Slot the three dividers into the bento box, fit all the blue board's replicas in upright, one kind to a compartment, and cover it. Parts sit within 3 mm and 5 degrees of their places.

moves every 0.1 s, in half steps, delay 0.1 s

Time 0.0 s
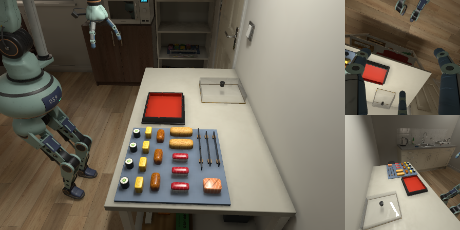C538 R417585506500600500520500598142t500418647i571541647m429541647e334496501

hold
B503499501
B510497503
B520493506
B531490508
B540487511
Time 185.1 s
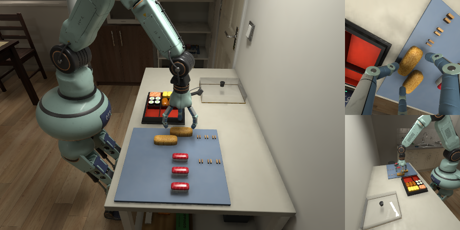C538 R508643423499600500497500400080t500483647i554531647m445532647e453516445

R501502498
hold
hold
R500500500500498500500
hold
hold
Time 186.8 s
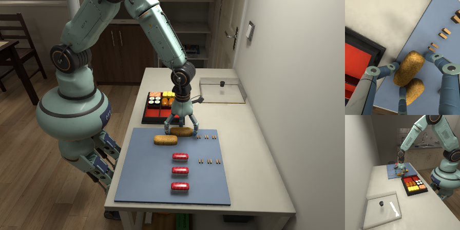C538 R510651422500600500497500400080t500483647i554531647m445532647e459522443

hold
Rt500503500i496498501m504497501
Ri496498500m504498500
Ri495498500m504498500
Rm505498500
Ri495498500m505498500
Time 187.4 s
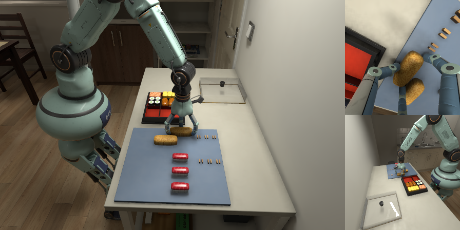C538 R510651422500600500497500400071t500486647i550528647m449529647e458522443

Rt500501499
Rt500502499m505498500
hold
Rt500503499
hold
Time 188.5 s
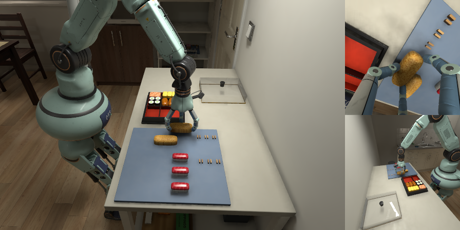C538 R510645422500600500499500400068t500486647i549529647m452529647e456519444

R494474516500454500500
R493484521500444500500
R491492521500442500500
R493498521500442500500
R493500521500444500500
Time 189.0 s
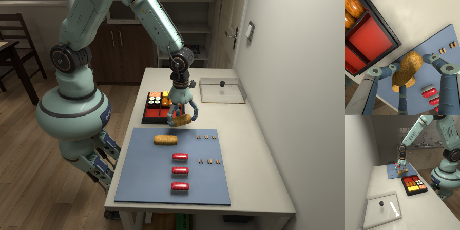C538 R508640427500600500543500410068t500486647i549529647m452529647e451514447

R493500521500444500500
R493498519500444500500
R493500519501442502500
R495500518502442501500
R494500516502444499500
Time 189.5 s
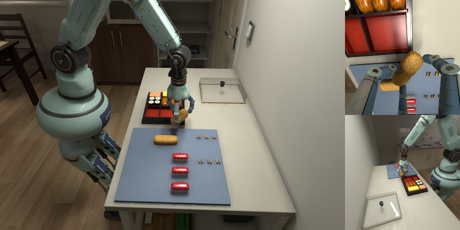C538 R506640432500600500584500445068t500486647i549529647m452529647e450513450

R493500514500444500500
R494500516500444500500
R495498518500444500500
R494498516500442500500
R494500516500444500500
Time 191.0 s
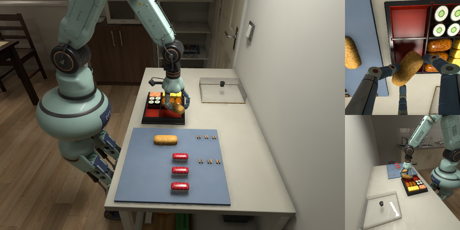C538 R501640446500600500551500586068t500486647i549529647m452529647e447510456

R492500523500442500500
R490500525502446499500
R492504523502456501500
R493506519500466500500
R497506511500482500500
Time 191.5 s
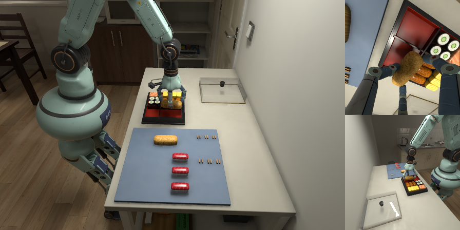C538 R499641452500600500505500600068t500486647i549529647m452529647e446509458

hold
R500500500500500500500
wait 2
R499504498
R501508496499498498500
R501512498
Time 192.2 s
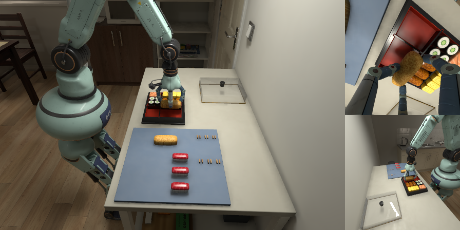C538 R498641453500600500500500600068t500486647i549529647m452529647e446509459

R500516500
R498516501
R500514500
R500510500
R501508502
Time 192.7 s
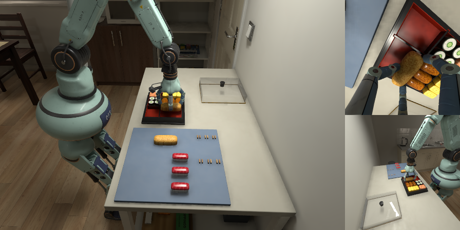C538 R499645453501600500499500600068t500486647i549529647m452529647e449511458

R499508502
R499508502
hold
R501502502
hold
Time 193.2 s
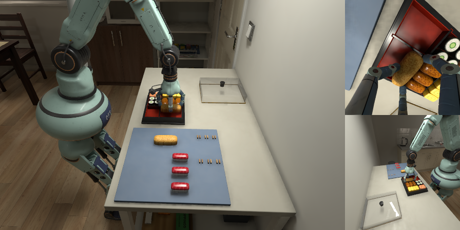C538 R498647453501600500499500600068t500486647i549529647m452529647e450512458

hold
hold
Rt500498500i504502500m496502500
hold
Ri504503500m496502500
Rt500498500i504502500m496502500
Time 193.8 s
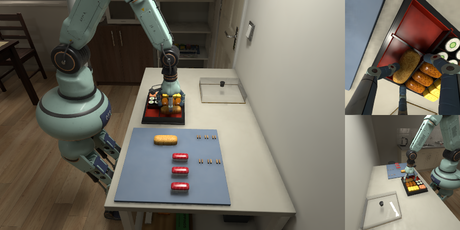C538 R499647454501600500499500600074t500484647i551530647m449530647e450512458

Rt500498500m496502500
Rt500497500m497501500
hold
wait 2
R500486500
R499472496
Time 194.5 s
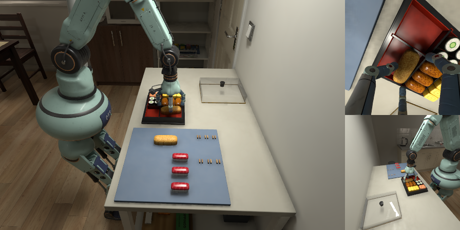C538 R498647454501600500499500600081t500481647i554532647m446532647e450512458

R498472484
R496480470
R497490451
R495496435500502500500
R492500417
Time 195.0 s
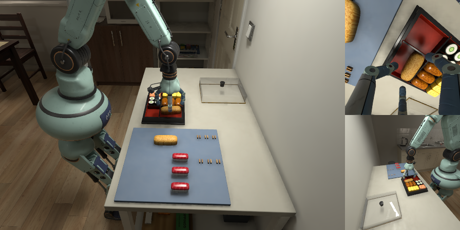C538 R498642445501600500499500600081t500481647i554532647m446532647e446509456

R490500403501502502500
R489500397501502502500
R491500399498502501500
R491500405498502501500
R490502418498502501500
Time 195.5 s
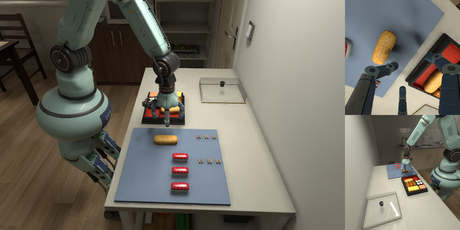C538 R495642419500600501501499600081t500481647i554532647m446532647e446511445

R494502433498502501500
R496504447
R496508462
R498510476
R499508488
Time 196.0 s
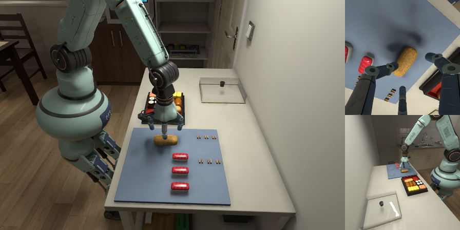C538 R493643404500600500502500600081t500481647i554532647m446532647e447514437

hold
hold
hold
hold
R502510499
R502520499
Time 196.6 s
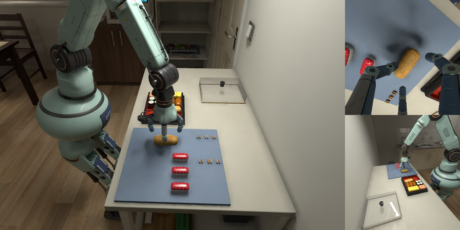C538 R493644403500600500502500600081t500481647i554532647m446532647e447515436

R502526499
R500526500
R500522500
R500518500
hold
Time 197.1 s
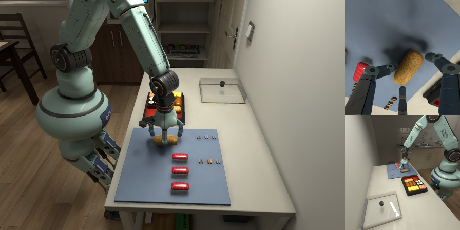C538 R493650403500600500502500600081t500481647i554532647m446532647e451518434

hold
R500500500
hold
Rt500502500i496497500m504497500
hold
Rt500502500i496497500m504497500
Rt500503500i496497500m504498500
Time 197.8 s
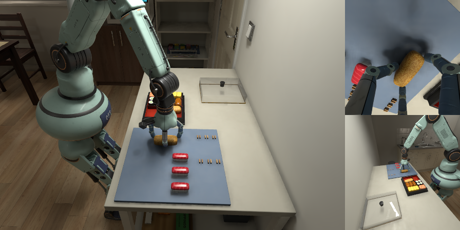C538 R494651403500600500502500600075t500482647i552530647m448530647e451519433

Ri496498500m504498500
Rt500503500i495498500m505498500
Rt500503499
Rt500504499i495499500m505498500
Rt500504499
hold
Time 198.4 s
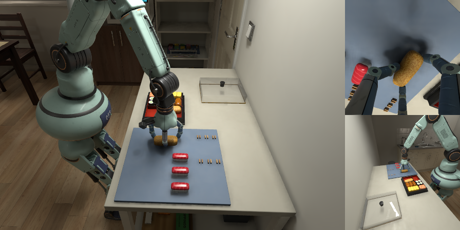C538 R494651403500600500502500600070t500486647i549529647m450529647e451519433

hold
R500484500
R500468500
R501460502
R500458506
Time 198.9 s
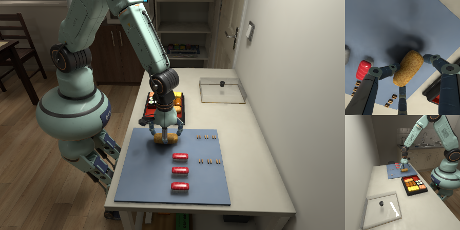C538 R494647403500600500502500600070t500486647i549529647m450529647e450517435

R503464518
R505474532
R507486548
R508494560
R508500576
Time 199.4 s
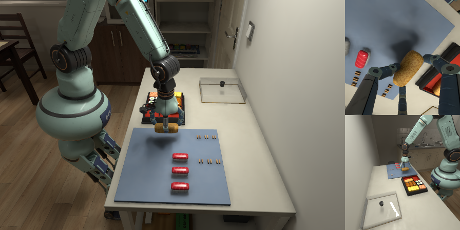C538 R495640411500600500502500600070t500486647i549529647m450529647e445512440

R510500589500502500500
R510500591
R510498584
R509500572
R507502558
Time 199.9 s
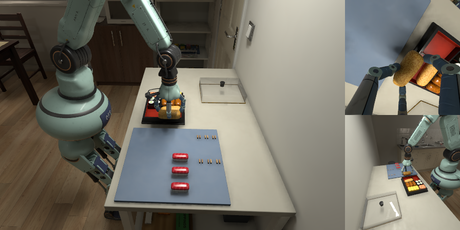C538 R497640434500600499503501600070t500486647i549529647m450529647e445510450

R505504540
R503508526
R501506512
R499502504502500499500
hold
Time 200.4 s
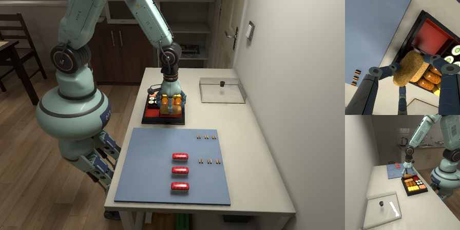C538 R499641442500600500503500600070t500486647i549529647m450529647e446510454

hold
hold
R499504498
R499508498
R499512498
R500512500
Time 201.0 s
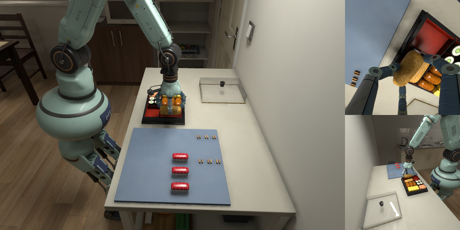C538 R498642442500600500503500600070t500486647i549529647m450529647e447510454

R501510502
R499506502
R499502504
R500502508
R502504506
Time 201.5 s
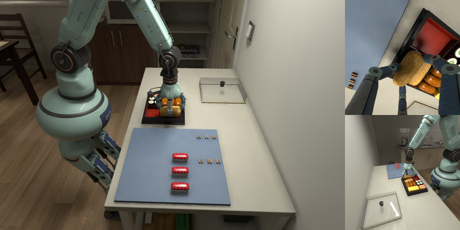C538 R498644442500600500503500600070t500486647i549529647m450529647e448511454

R501508502
R500508500
R500508500
R499508498
R499506498
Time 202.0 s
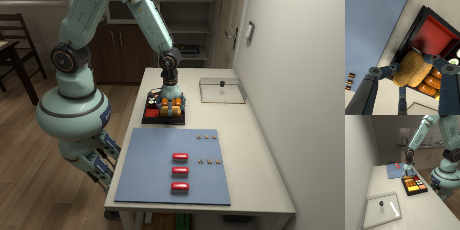C538 R498646443500600500503500600070t500486647i549529647m450529647e450512454

R500504500
R500504500
hold
hold
hold
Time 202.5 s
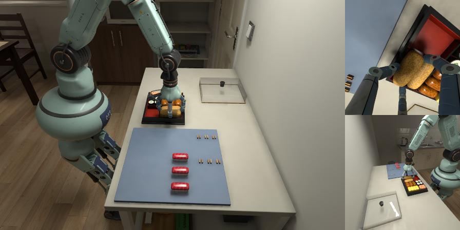C538 R498648443500600500503500600070t500486647i549529647m450529647e451513454

Rt500498500i504502500m496502500
hold
Ri504503500m496503500
Rt500498500i504502500m496502500
Rm498501500
Rt500498500i501500500
Rt500498500
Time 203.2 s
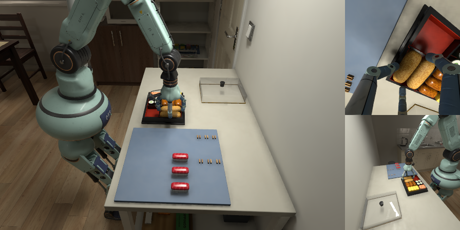C538 R498648443500600500503500600080t500483647i555532647m445532647e451513454

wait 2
R500494500
R500486500
R500482500
R500482500
R500490500
